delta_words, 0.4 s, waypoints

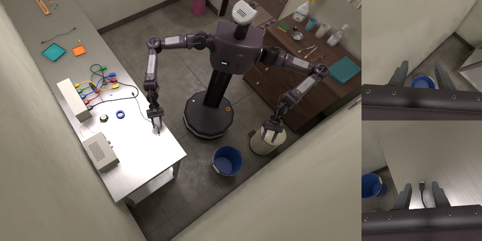R -67 1462 636, 16 77 -62, -97 0 -25, 40. L 630 1344 507, -15 76 -63, -97 0 23, 52. Base. Camera 2400, 6 91 42, 100 -6 0

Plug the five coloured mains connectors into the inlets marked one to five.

R left 4 up 85 away 17 tipaway 0 open 15 L left 1 B500500500
